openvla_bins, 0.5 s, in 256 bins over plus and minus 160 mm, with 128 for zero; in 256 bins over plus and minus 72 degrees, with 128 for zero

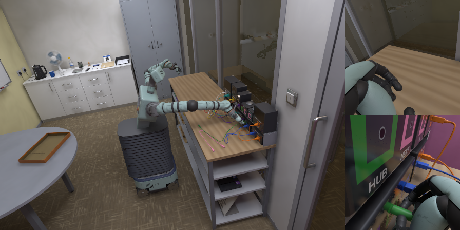R 563 71 1733, 66 60 45, 16 47 -87, 0, tips 12 30 89, 15 47 91, 6 38 52. L 88 -441 2317, 60 76 24, -32 50 -80, 19, tips 14 -17 90, 14 -61 92, 5 -36 62. Base. Camera 1013, -13 -86 -49

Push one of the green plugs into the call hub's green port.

124 129 125 128 128 128 5 123 112 137 124 145 141 128 128 128 128 128 129 128 128 128 59 128 128 128 128 128 128 128 128 128 128 128 128
